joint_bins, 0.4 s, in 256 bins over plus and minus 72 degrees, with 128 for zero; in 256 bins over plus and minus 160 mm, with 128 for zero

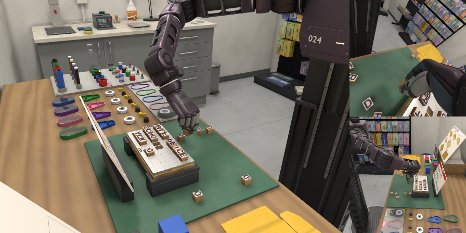R joints 80 60 -110 97 119 -53 -78, 397 -211 94, -7 -7 -100, -14 99 -6, 8, tips 12 25 105, 13 52 106, 5 38 53, -8 35 48, -18 35 43. Torso joints 772. Base. Camera 861 300 491, -56 -69 -46, -78 63 0

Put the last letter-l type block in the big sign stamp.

141 133 118 137 114 147 186 0 128 128 128 128 128 128 128 128 128 128 128 128 128 128 128 128 128 128 128
